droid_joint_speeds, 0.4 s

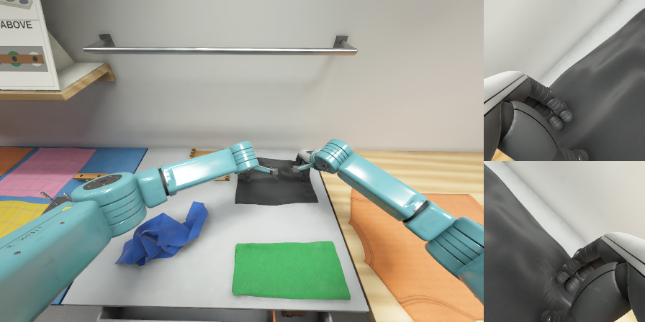R joints 57 33 -54 85 28 -65 44, 631 -215 776, 3 0 -100, 100 -1 3, 36, tips 15 21 124, 21 72 125, 4 73 125. L joints 75 3 -82 66 28 -69 70, 623 -17 775, 2 0 -100, -100 1 -2, 37, tips 15 -21 124, 21 -73 126, 4 -73 125. Torso joints 236. Base. Head 0 45. Camera 178 0 1292, 71 0 -71, 0 -100 0

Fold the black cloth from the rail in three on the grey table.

[0.02, -0.02, 0.00, -0.04, 0.01, 0.01, -0.02, 0.88, 0.002, 0.042, -0.008, 0.000, -0.030, -0.006, 0.000, -0.018, -0.005, 0.00, -0.01, 0.00, -0.03, 0.00, 0.02, -0.02, 0.82, 0.002, -0.032, -0.008, 0.000, 0.019, -0.004, 0.000, 0.013, -0.003, 0.000, 0.000, 0.000, 0.000, 0.00, 0.00]
